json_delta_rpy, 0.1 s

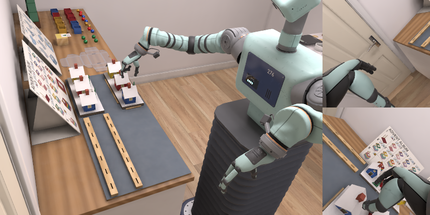R 429 -433 168, 3 -1 -100, 100 -1 3, 31, tips 13 9 104, 13 70 105, 6 36 60. L 405 315 285, 0 0 -100, -100 0 0, 81, tips 13 10 103, 18 -89 104, 3 -90 105. Base. Camera 813 634 849, -37 -70 -60, -91 41 8

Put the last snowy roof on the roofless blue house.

{"right": {"position": {"x": -0.7, "y": 7.6, "z": 16.9}, "grip": 0.40}, "left": {"position": {"x": 0.0, "y": -0.3, "z": 0.1}}}
